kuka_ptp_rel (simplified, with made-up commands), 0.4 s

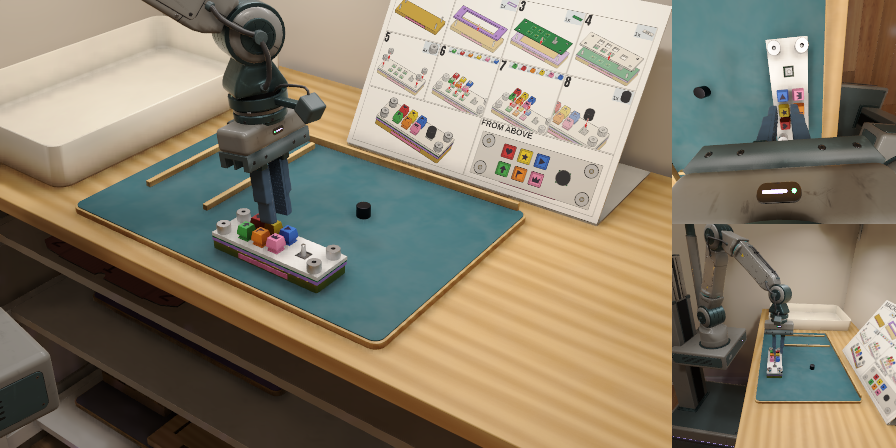R joints 27 13 1 114 -9 49 -119, 447 -215 856, 1 -14 -99, -99 -17 1, 18. Torso joints 345. Camera -167 -991 1428, 58 63 -52, 73 -68 0

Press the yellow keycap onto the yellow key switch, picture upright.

PTP_REL {A1 2.99, A2 1.30, A3 0.85, A4 -2.41, A5 6.55, A6 4.28, A7 -6.17}
